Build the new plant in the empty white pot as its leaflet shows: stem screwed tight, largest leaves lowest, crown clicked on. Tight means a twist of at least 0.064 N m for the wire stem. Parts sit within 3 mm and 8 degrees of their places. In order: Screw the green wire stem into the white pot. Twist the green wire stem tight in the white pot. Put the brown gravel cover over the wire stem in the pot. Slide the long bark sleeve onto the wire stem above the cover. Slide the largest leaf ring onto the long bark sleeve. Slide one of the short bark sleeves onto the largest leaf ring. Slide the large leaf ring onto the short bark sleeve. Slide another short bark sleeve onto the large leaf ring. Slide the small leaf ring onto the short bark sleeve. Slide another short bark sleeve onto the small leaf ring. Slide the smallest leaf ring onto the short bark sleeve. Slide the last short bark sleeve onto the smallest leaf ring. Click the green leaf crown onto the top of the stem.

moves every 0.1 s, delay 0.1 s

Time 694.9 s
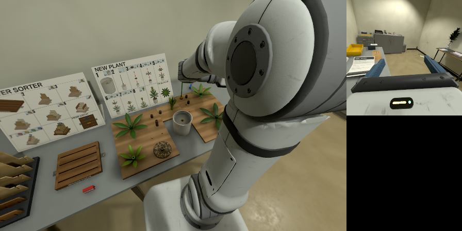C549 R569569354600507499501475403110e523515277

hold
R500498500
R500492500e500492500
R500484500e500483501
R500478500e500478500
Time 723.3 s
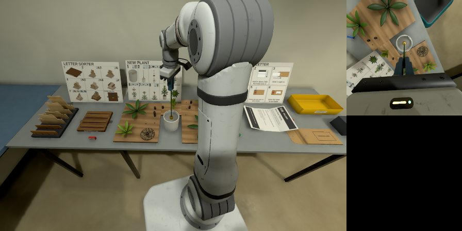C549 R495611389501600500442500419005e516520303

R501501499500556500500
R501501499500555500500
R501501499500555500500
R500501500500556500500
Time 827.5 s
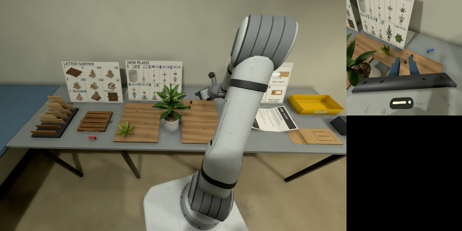C549 R537643416460563566586500551023e541530321

R501546529500502500500
R499545528500502500500
R497543526500502499500
R496539524500502499500
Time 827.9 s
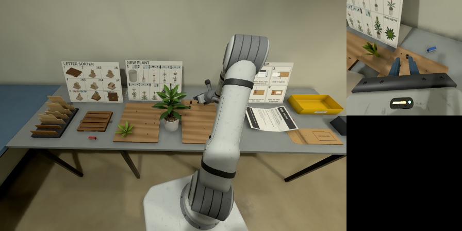C549 R538662428462564567587500550023e544544339

R497531518500502500500
R497522513
R498512507
R499506504500501499500
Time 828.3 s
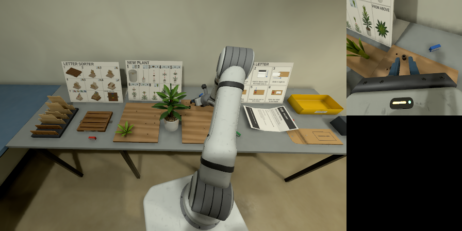C549 R537674435463564567588500548023e545555349

hold
R499500500500500500500
hold
hold
hold
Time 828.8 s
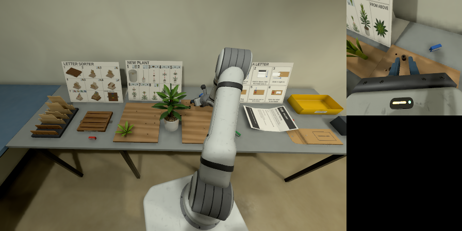C549 R536675436464564568588500548023e544557350

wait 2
R498503503
R496507506
R494510509
R493511510
R493510510
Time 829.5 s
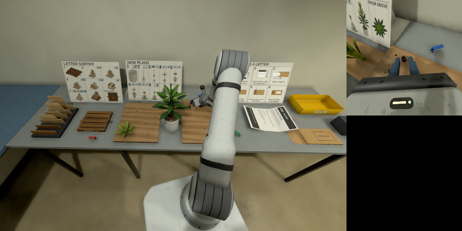C549 R535678438464564568588500548023e544560352

R494509509
R496506507
R498504504
R499502502
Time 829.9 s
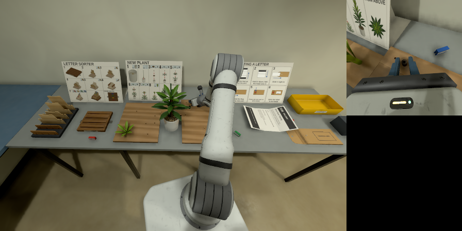C549 R532682442464564568588500548023e542564355

hold
hold
R500499500500500500477
hold
